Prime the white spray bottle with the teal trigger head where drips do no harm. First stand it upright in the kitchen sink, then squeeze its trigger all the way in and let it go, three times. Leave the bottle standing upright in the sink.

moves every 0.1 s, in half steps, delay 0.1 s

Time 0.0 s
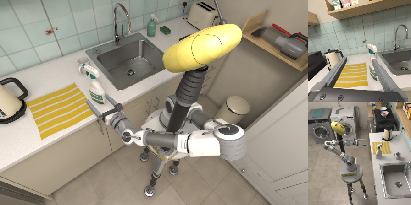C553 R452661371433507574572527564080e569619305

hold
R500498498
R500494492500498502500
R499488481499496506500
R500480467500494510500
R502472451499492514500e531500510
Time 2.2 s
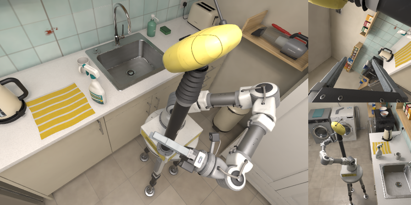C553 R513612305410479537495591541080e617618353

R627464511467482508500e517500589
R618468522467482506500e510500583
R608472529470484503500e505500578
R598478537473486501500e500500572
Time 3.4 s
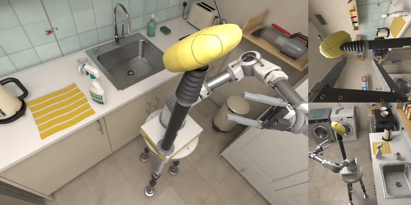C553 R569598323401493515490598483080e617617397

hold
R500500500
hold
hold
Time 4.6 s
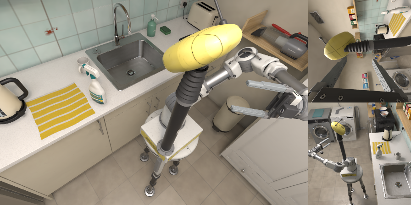C553 R568587327400497508496598479080e612614402

R479420534493484494500e470482536
R469414542495484495500e468482537
R453418554501490496500e468486535
R433436570513502497500e475494533
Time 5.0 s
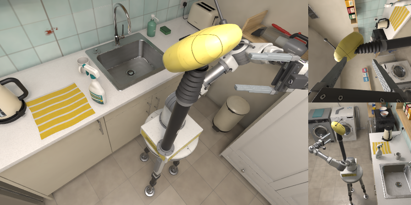C553 R562570335400502497503597475080e605610410

R411468585531516493500e487504528
R395504597546528489500e499512520
R385530605556532481500e506516518
R381550612561530472500e506516516
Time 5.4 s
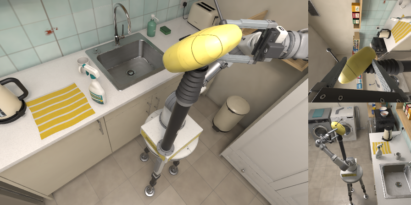C553 R541565354401508511508600500080e603612415

R378566618561524462500e500512516
R375574611555514454500e489502518
R374572592543502451500e473486518
R371568571531492452500e456474520
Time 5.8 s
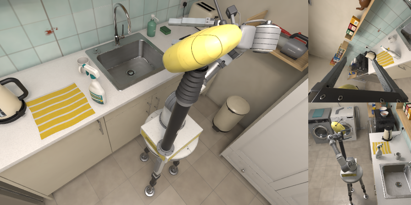C553 R513579377409526532537584538080e600612419

R371564552519484455500e446468517
R376568543515482458500
R383576541516482461500
R392582537516480463500
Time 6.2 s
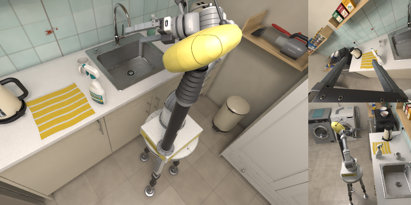C553 R485593387418550527556561556080e588605422

R398588536515480465500
R411590535515480467500
R423590534514482468500
R433588535511482472500
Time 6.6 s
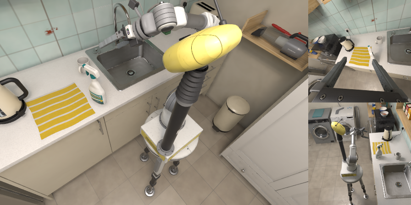C553 R466610394428566524560540569080e578600423

R442588535511482474500
R452584533512484476500
R463578532512486478500
R470572530509488480500
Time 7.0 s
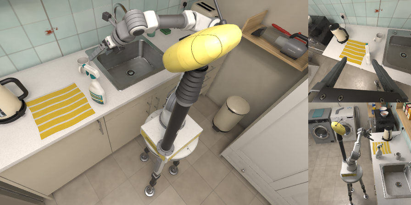C553 R453629401440577522557521580080e567596422

R476564531509488482500e472486487
R482556529508488485500e476488488
R488546524507492487500
R490540522507492489500
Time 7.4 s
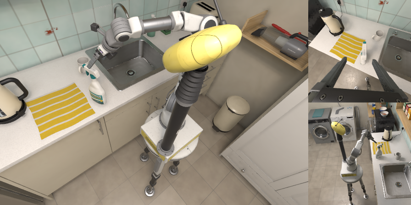C553 R447644408450583523550507586080e560592419

R493532519506494491500
R496524516503496495500
R498516510503498497500
R499510506500498498500
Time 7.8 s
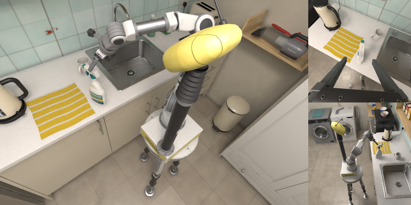C553 R445651412454585524547501588080e557592419

hold
R500500500500500500500
hold
hold
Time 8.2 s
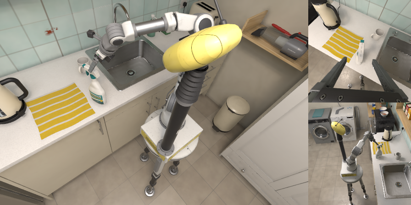C553 R445652412454585524546500589080e557592419

R492514506500502500482
R483530512
R472550520500504500500
R467560525500504500500
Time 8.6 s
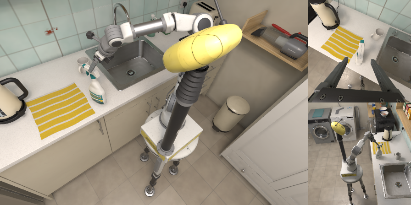C553 R442656414454586525548500588062e553590417

R467558523500504500500
R472550520
R480540515
R483530510
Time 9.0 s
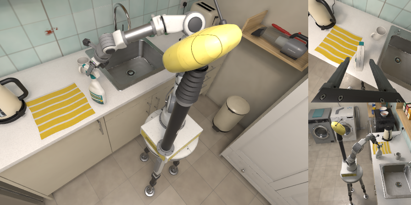C553 R437667418455586526550500587062e546589414

R490516506
R498504501
hold
R500500500500500500460
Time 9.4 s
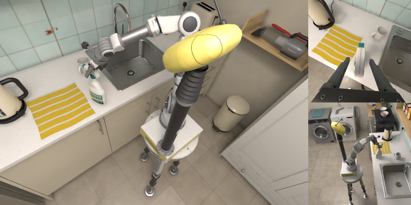C553 R434671420455586526550500587062e543589415

R500500500500500500460
R500500500500500500460
R500500500500500500460
hold
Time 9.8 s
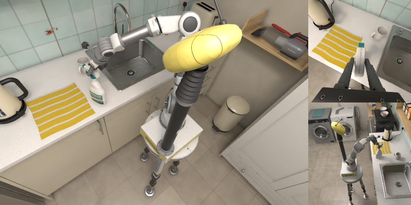C553 R434671420455586526550500587024e543589415

hold
R500498500
R500488500
R500476498
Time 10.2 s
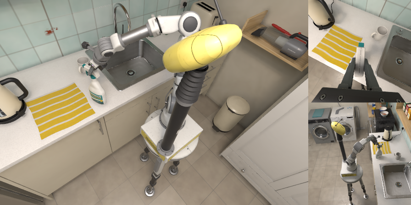C553 R434671420455586526550500587024e543589415

R498460500
R498454500501500502500
R500458500
R500468498
